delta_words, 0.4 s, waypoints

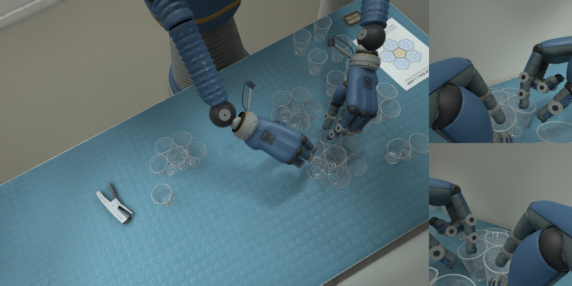R 176 1040 449, 54 83 12, 65 -33 -68, 8, tips 26 51 198, 29 99 200, 11 70 119, -19 65 106. L 267 1038 504, -44 82 -36, -13 34 93, 7, tips 26 -51 198, 29 -99 200, 11 -70 119, -18 -65 106. Camera 1134, -11 90 41, 99 12 0

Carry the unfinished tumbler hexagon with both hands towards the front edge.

R left 50 up 60 away 9 cw 1 tipright 2 open 1t500501500i500500500m500500500r500500499 L left 39 up 61 away 14 cw 1 open 1t500500500i500500500m500500499r500500500
